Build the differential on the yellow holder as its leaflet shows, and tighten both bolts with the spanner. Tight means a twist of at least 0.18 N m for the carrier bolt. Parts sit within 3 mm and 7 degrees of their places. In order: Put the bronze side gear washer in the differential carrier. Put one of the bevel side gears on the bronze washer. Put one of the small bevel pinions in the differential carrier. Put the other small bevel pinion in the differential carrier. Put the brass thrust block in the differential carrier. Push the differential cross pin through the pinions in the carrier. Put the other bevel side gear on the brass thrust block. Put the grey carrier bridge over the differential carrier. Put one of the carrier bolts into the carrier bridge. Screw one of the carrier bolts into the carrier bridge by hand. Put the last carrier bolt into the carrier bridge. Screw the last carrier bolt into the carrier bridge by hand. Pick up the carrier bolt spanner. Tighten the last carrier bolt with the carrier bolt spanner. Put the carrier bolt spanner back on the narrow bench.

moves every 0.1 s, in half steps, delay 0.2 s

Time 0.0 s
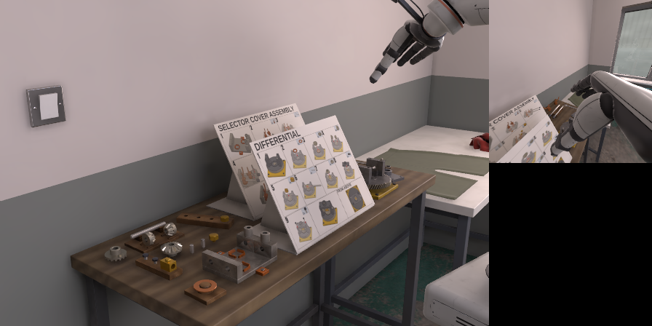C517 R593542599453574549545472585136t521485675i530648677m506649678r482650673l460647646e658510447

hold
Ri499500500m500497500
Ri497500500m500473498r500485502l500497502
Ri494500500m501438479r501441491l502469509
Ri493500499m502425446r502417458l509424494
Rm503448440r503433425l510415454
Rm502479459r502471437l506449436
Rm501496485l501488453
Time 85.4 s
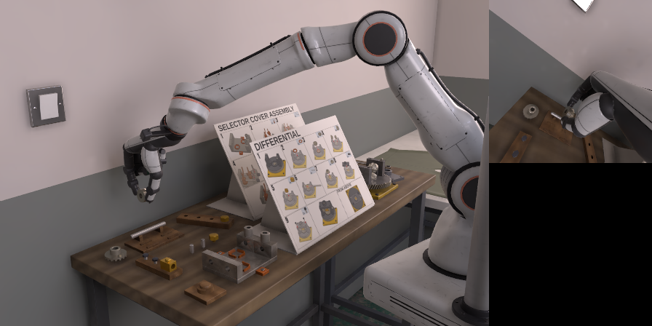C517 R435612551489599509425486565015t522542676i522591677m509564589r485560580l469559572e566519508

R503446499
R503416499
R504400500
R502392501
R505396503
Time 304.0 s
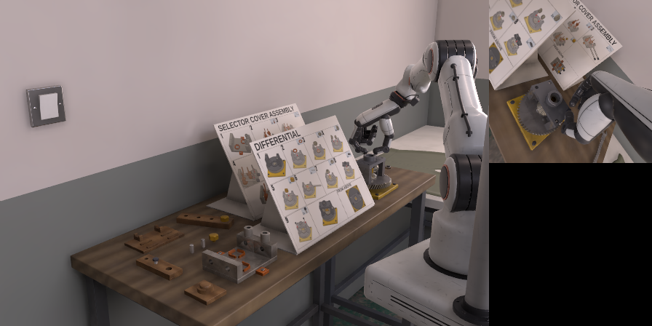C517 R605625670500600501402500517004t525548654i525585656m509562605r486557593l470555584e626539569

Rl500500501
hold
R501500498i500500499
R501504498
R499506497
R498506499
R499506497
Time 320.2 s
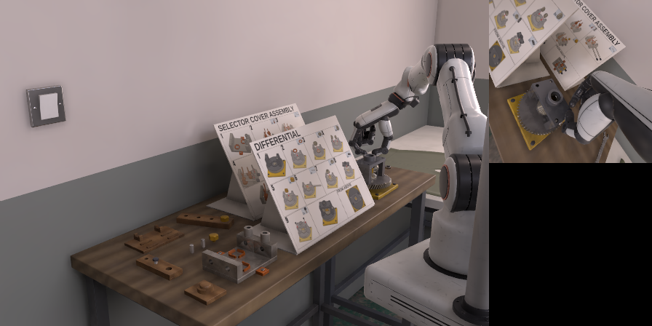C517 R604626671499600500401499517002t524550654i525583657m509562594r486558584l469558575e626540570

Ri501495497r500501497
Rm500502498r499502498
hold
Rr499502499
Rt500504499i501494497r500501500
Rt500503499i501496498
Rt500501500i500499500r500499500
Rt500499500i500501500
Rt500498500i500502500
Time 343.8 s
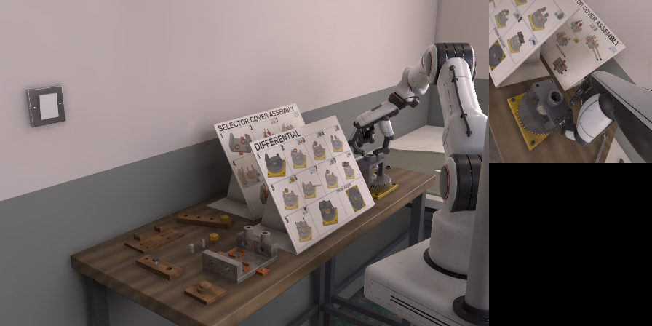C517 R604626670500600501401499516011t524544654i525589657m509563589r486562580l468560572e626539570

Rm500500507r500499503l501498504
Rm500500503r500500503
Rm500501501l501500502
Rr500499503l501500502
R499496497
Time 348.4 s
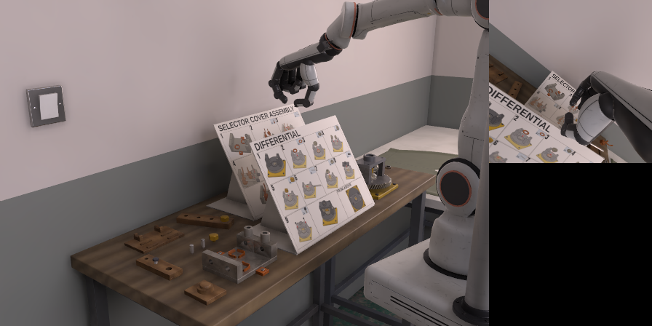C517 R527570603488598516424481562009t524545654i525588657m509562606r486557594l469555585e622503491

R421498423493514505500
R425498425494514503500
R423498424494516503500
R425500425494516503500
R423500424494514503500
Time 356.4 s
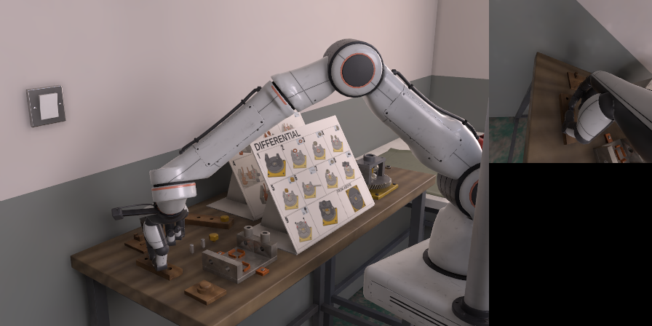C517 R445648525498600506465494594000t525550654i526580656m509562598r486557588l470557579e551532496

Rm500500496r499501496l500501497
Rm500500496r499501496l500501497
R502492501
R502484501m500501497r500502498l500501498
R502472501
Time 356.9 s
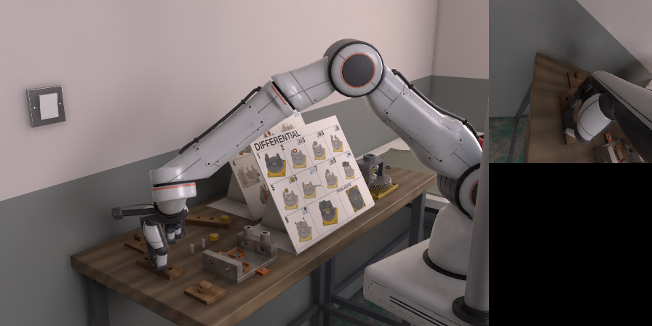C517 R445648525498600506465494594000t524551654i526580657m509562592r486559581l469558574e551532496

R503460499m500502498r500502499
R503440499
R502418501
R502402501
R502396501
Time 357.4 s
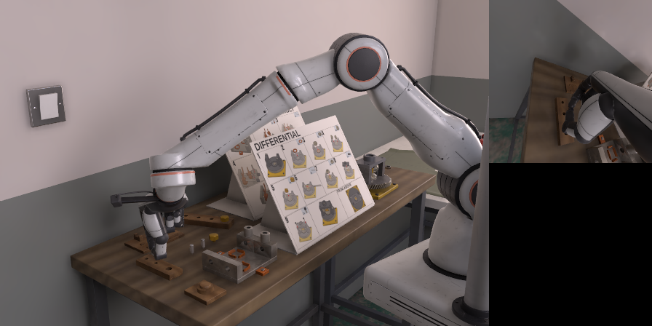C517 R445634526498600506465493594000t524551654i526580657m509564588r486561580l469559572e556526496

R502392501
R502392501
R502390501
R502394501
R502390501
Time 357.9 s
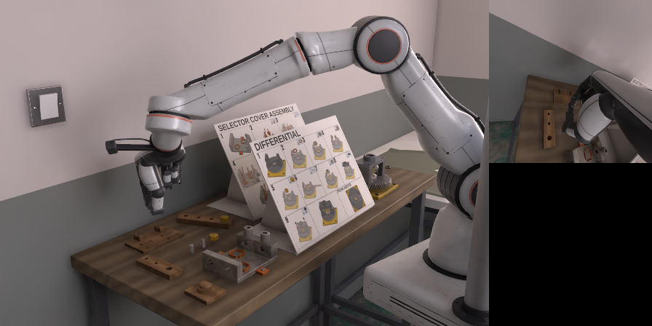C517 R446608526497600506465493594000t524551654i526580657m509564588r486561580l469559572e564520496

R504394502
R510394507
R523402517
R545424534498498499500
R567446552498496499500
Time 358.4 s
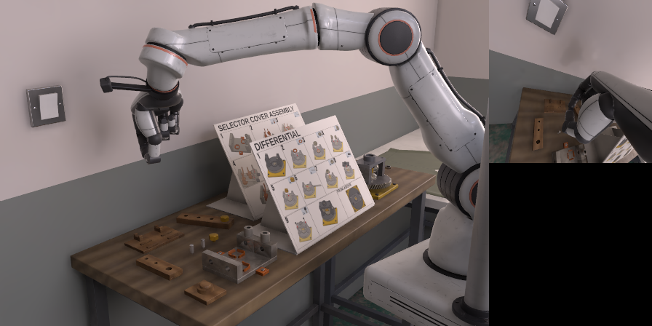C517 R447579527498600506465494594000t524551654i526580657m509564588r486561580l469559572e569516497

R581472565500494500500
R586488567500492500500
R589496567498492499500
R586498563498492499500
R585498562500492500500
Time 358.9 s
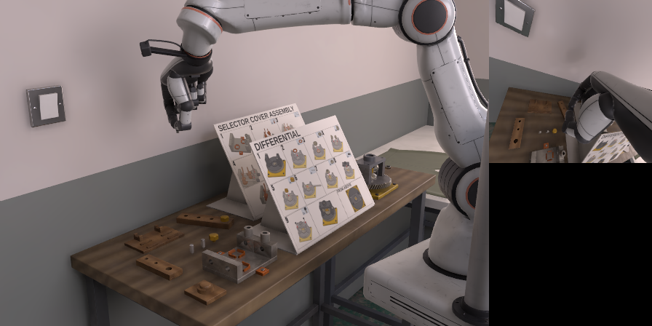C517 R466570542497600505460495591000t524551654i526580657m509564588r486561580l469559572e591506501

R585498565501494498500
R587498566499494497500
R587498566498492499500
R587498566500492500500
R587498566501492498500
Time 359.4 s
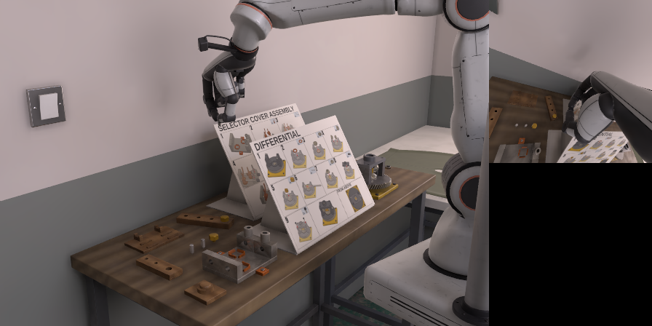C517 R489570560498600503453496588000t524551654i526580657m509564588r486561580l469559572e611503500

R584498564501494498500
R587498566500494500500
R587498566500492500500
R587498566501492498500
R586498567501492498500
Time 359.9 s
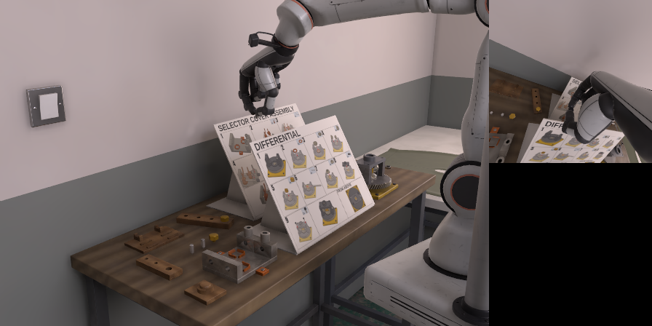C517 R512570578497600502446497584000t524551654i526580657m509564588r486561580l469559572e623503494

R584500564499494497500
R585500565499494497500
R585498565501492498500
R586498567501492498500
R587500566501492498500
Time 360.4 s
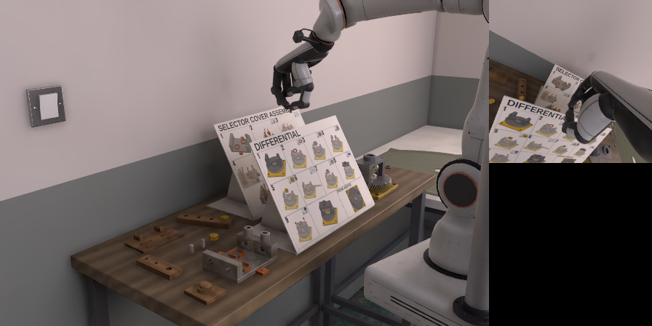C517 R535570596498600501439498579000t524551654i526580657m509564588r486561580l469559572e622503490

R585502565499492497500
R584500564499492497500
R584500567501492498500
R587500566501492498500
R585500565499492497500
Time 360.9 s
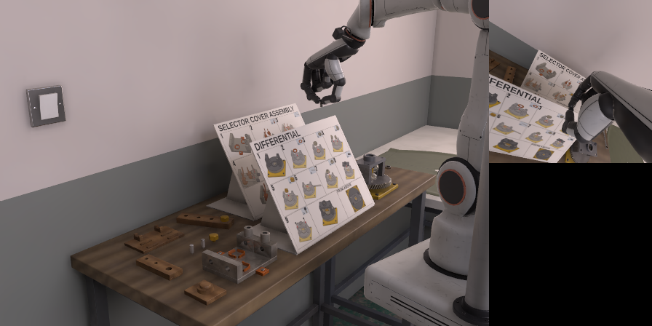C517 R561570617498600501432498573000t524551654i526580657m509564588r486561580l469559572e617503497

R585500565499492497500t502504499r499501499
R584502564498494499500
R584502564501494498500
R584504564501492498500
R576506557499492497500
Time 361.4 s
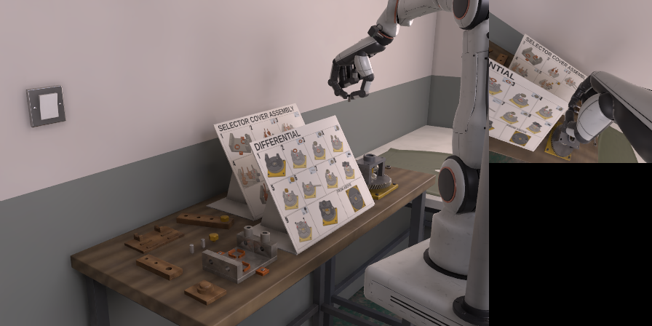C517 R584570635499600500427499568000t525550654i526580657m509564588r485561579l469559572e616504513

R549506536
hold
R497498496
hold
hold
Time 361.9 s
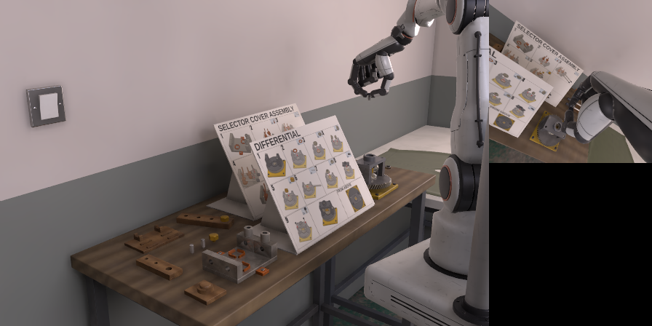C517 R595572643499600499424500565000t525550654i526580657m509564588r485561579l469559572e618506523

hold
hold
R497498496
R496498495
hold
hold
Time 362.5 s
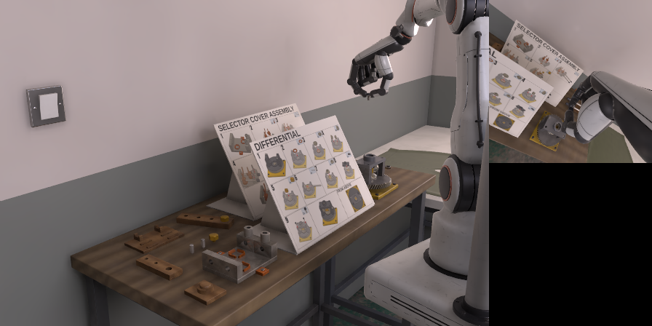C517 R594572643500600499424500565000t525550654i526580657m509564588r485561579l469559572e618506523

hold
R530522521502498501500
R554548539502496501500
R546578532
R524594515
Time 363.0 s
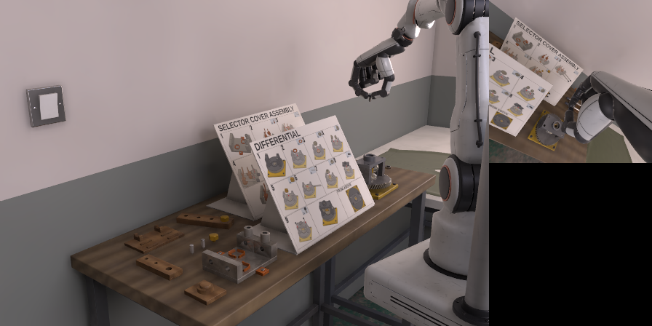C517 R600577647500600500423500564000t525550654i526580657m509564588r485561579l469559572e619508528

R508604502
R502604496
R498600495
R498594495
R499568497
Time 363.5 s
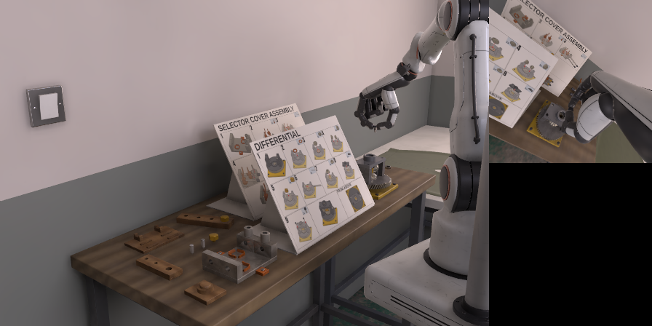C517 R603604650500600499423500564000t525550654i526580657m509564588r485561579l469559572e621511535

R500544496
R499516497
Rt500505498
R499498497
hold
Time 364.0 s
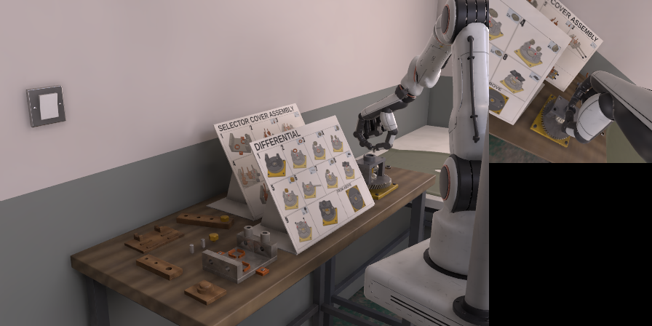C517 R603615650500600500423500564000t525550654i526580657m509564588r485561579l469559572e621512538

hold
hold
R495504493504498502500
R490510485504498505500
R482520479507500508500
R478524477509500509500
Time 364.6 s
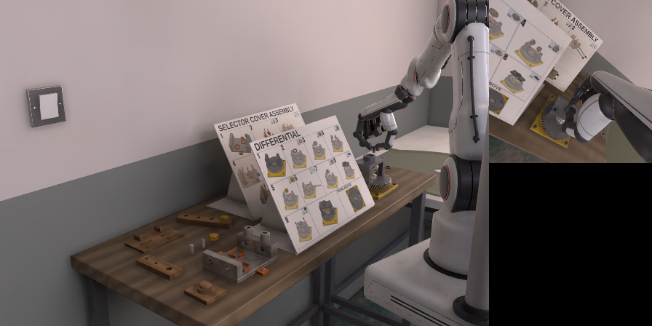C517 R601616648498600502423498563000t525551654i526580657m509564588r485561579l469559572e621511536

R485524481508500507500
R492518489504500505500
R497512494
R499506497
R501502498
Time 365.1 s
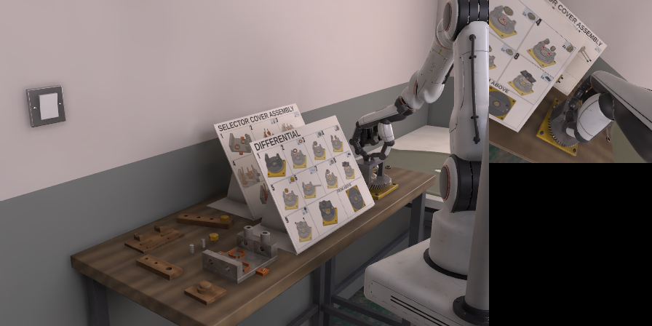C517 R598622645493600507423490563000t525551654i526580657m509564588r485561579l469559572e621511535

hold
hold
hold
R499502497
R499506497
R498510499
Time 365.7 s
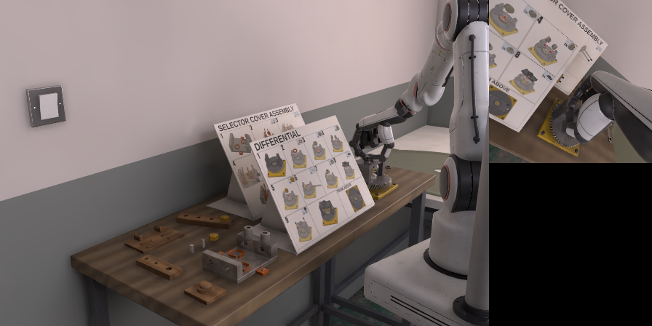C517 R598623645493599507423490563000t525551654i526580657m509564588r485561579l469559572e621511535

R498508499
R499508497
R499508497
hold
R501500498
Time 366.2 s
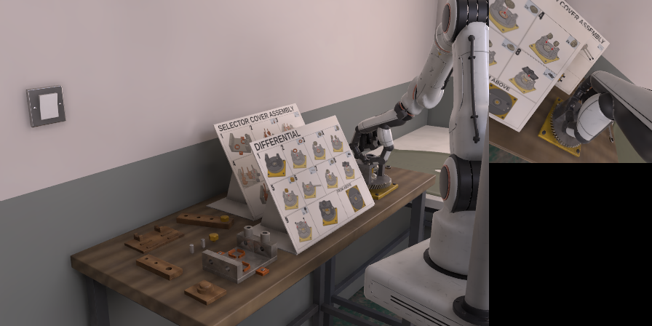C517 R597626645493600507423490563000t525551654i526580657m509564588r485561579l469559572e621511536

hold
hold
Rt500503498i500496498
Rt500501500i500499500
Rt500499500i500501500
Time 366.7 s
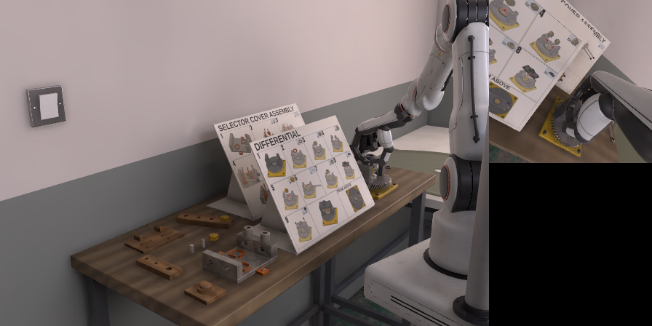C517 R597626645493600507423490563000t525551654i526580657m509564588r485561579l469559572e621512537

Rt500499500
Rt500498500i500502500
Rt500498500i500502500
Rt500497500i500503500
Rt500499500i499503500m500499503r500499502l500499502
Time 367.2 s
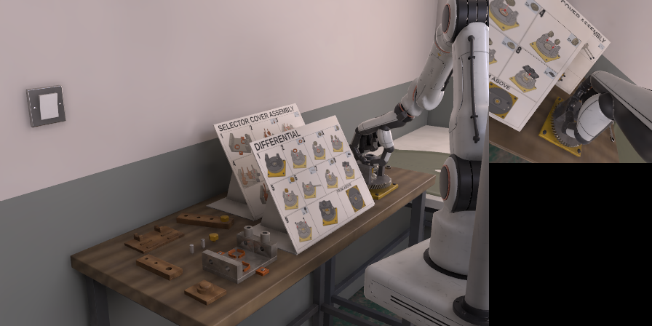C517 R598626645493600507423490563004t525548654i526582657m509564588r485561579l469559572e621512537

Rm500499508r500500505l500500504
Rm500499508r500499506l501497507
Rm500500509r501495506l501499504
Rm500500504r501496506l501498506
Rm499500503r500499507l501499505
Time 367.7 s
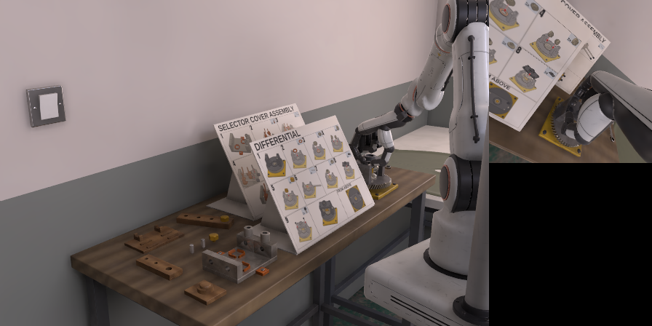C517 R598626645493600507423490563006t524547654i525586657m509563597r486560585l469557578e621512537

Rm499500503l501498504
Rr500500503l500500502
Rt500501500m500500503r500500501l500500501
R499494497499500497500i500499499m500500503
R499492497
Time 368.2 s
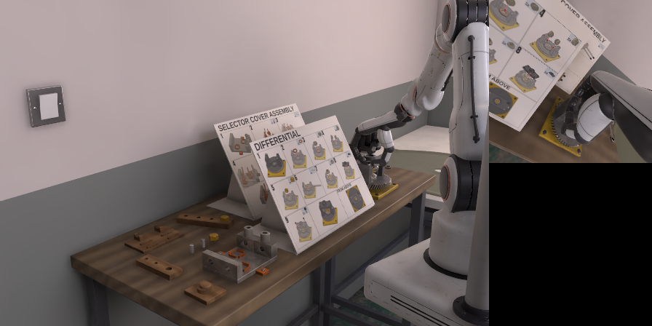C517 R598626645493600507423490563006t524547654i525587657m509562602r486557593l469556584e621512537

Rm500500502
hold
hold
R501500498500502500500
R501504498
R501508498
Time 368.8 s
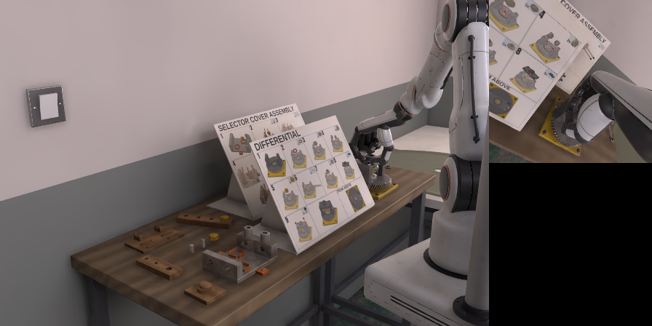C517 R598625645494600506423491564005t525548654i525586657m509562605r486557594l469556584e621511536

R499510497
R499508497
R501498498i500500501
hold
R499498497
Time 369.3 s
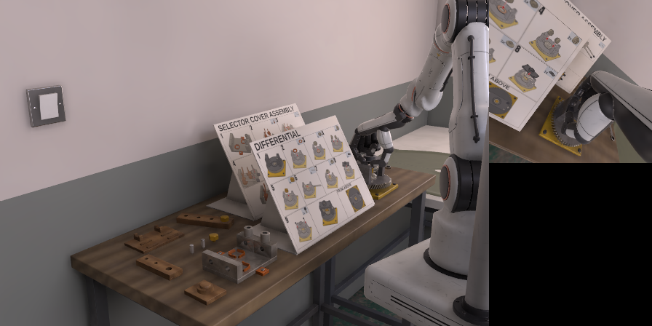C517 R598627645494600506424491564004t525548654i525586656m509562605r486557594l469556584e621512537

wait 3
R501496498
R501492498500498500500
hold
R501496498
hold
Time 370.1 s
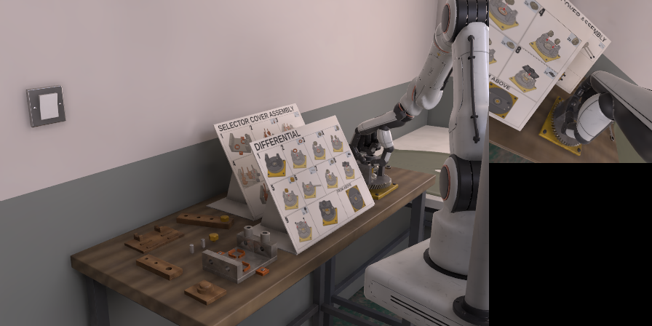C517 R598626645494600506423491563005t525548654i525586657m509562605r486557594l469556584e621511536

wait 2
Rt500502500i500497500
R499498497t500505500i501495500
Ri501494500
Rt500504500i501494499
Rt500499500i500499499
Rt500501498i500497498m500500498r500500498l501500499
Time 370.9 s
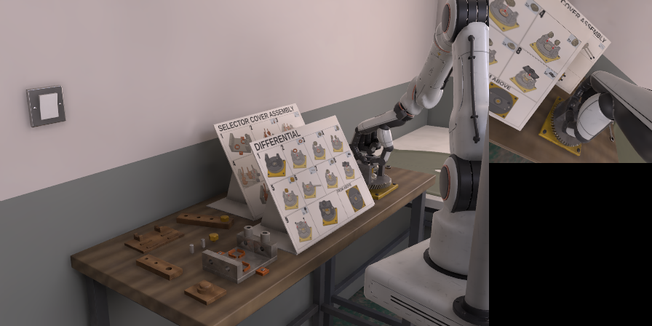C517 R598625645494600506423491563000t524551655i526581658m509562605r486557594l469556584e621511536

Rt500503497i500496497m500499495r500500496l501501496
Rt501504498r500500496
Ri501496498m500500495r500500496l501501496
Rm500500495r500500496l501501497
Rm500500496r500501496l501501497
Rm500500496r500501496l500501497
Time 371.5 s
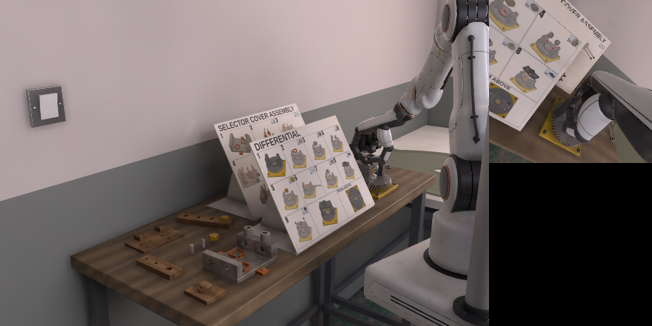C517 R598625645494600506423491563000t525552654i526581657m509561597r486557587l470557578e621511536

Rm500500496r500501496l500500497
Rm500500496r499501496l500501497
Rm500501496r499501497l500501497
hold
Rm500502498r500502498l500501498
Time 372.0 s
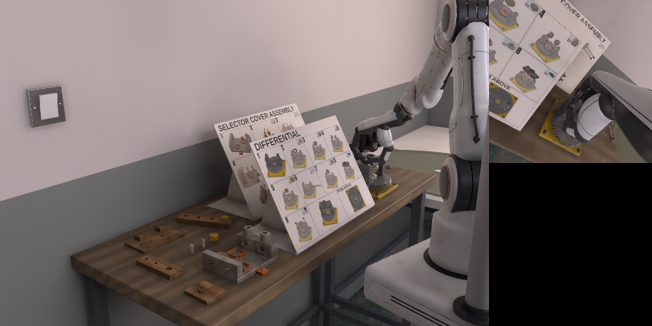C517 R598625645494600506423491563000t525552654i526581657m509562591r486558582l469559574e621511536

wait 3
Rt500501499i500499499m500500502r500499502l500500501
Rt500496500i500504500m500499503r500499503l500499502
Rt498495500i501505500m500499504r500499504l501499503
Rt494497500i506503500m500500504l501499503
Rt489502500i510498500m500500503r500500503
